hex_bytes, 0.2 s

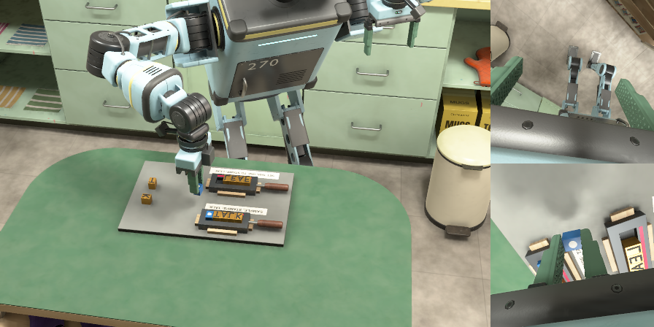R -135 1108 1255, 0 100 1, 30 -1 95, 21. L 351 935 1583, 0 100 0, -96 0 -30, 110. Camera 1181, -1 64 77, 100 2 0

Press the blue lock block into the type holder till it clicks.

7549CB8098007F774DFFD800800800800800800000
